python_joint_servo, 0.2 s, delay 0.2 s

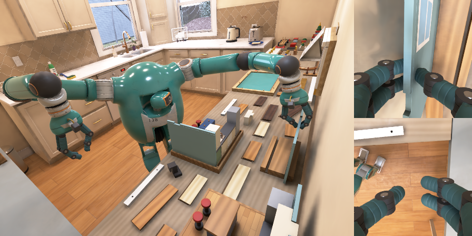R joints 118 93 -89 105 -66 96 -84, 404 -358 277, 1 1 -100, 49 -87 0, 18, tips 0 -18 146, 12 17 147, -12 17 146. L joints 89 68 -65 69 -100 87 -129, 612 416 194, 27 16 -95, -82 -47 -31, 3, tips 0 9 145, 12 -11 146, -12 -10 146. Torso joints 479. Base. Camera 987 -213 639, -81 29 -51, 41 90 -13
right.servo_j([2.053, 1.624, -1.559, 1.828, -1.154, 1.684, -1.459])
right.gripper.move(0.018)
right.move_thumb(0.000, -0.018, 0.146)
right.move_index(0.012, 0.017, 0.147)
right.move_middle(-0.012, 0.017, 0.146)
left.servo_j([1.557, 1.195, -1.135, 1.212, -1.741, 1.517, -2.260])
left.gripper.move(0.003)
left.move_thumb(0.000, 0.009, 0.145)
left.move_index(0.012, -0.011, 0.146)
left.move_middle(-0.012, -0.010, 0.146)
torso.move(0.479)
base.move(0.000, 0.000, 0.000)

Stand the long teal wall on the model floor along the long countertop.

right.servo_j([2.052, 1.625, -1.559, 1.828, -1.154, 1.683, -1.460])
right.gripper.move(0.019)
left.servo_j([1.589, 1.194, -1.130, 1.197, -1.737, 1.549, -2.271])
left.gripper.move(0.000)
left.move_thumb(0.000, -0.011, 0.133)
left.move_index(0.012, 0.004, 0.139)
left.move_middle(-0.012, 0.007, 0.138)
